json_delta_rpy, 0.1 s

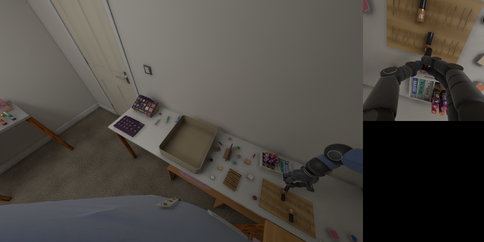R 540 -582 118, -3 -15 -99, 4 99 -15, 2, tips 0 -13 176, 15 3 173, -15 20 179. Base. Camera 128 15 966, 61 22 -76, 33 -95 -1

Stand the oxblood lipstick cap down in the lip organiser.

{"arm": {"position": {"x": 13.3, "y": 7.7, "z": 1.6}, "rotation": {"roll": -1.6, "pitch": -4.8, "yaw": -0.5}, "grip": 0.00, "thumb": {"thumb_x": 0.0, "thumb_y": -1.7, "thumb_z": 1.2}, "index": {"index_x": 0.0, "index_y": 1.1, "index_z": 1.3}, "middle": {"middle_x": 0.0, "middle_y": 1.3, "middle_z": 1.2}}}
